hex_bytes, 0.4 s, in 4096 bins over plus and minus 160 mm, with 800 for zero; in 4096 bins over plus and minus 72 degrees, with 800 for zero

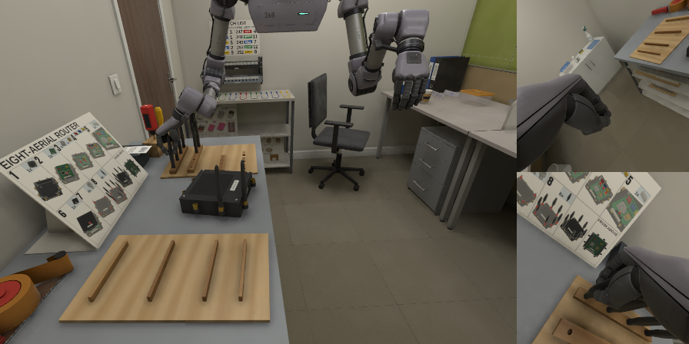R -355 409 958, 0 100 1, -100 0 -5, 9, tips 15 34 124, 21 59 126, 5 58 126, -11 40 66, -27 38 60. L 375 199 740, 0 100 -1, 28 1 96, 0, tips 14 -39 124, 21 -48 125, 5 -49 125, -11 -51 122, -29 -52 109. Base. Camera 1366, -2 47 88, 100 3 0

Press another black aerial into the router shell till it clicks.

800800800800800800FFF82493D76E7ED7647C28007717B57FF7FA7D780180A7E8800800800800800800FFF800800800800800800800800800800800800800800800800800800
